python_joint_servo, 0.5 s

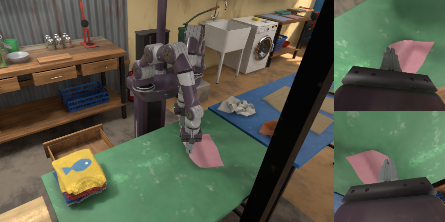R joints 0 41 18 92 0 29 -150, 483 -188 912, 0 0 -100, -50 -86 0, 2. L joints -50 43 2 122 -1 13 20, 282 -72 907, 1 0 -100, 51 86 0, 2. Torso joints 759. Base. Camera 1102 -834 1709, -66 52 -55, 59 81 6
right.servo_j([-0.001, 0.713, 0.314, 1.601, 0.006, 0.512, -2.618])
right.gripper.move(0.002)
left.servo_j([-0.870, 0.745, 0.037, 2.130, -0.012, 0.220, 0.346])
left.gripper.move(0.002)
torso.move(0.759)
base.move(0.000, 0.000, 0.000)

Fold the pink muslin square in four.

right.servo_j([0.028, 0.695, 0.324, 1.624, 0.001, 0.498, -2.643])
right.gripper.move(0.000)
left.servo_j([-0.907, 0.753, 0.034, 2.112, -0.010, 0.236, 0.382])
left.gripper.move(0.000)
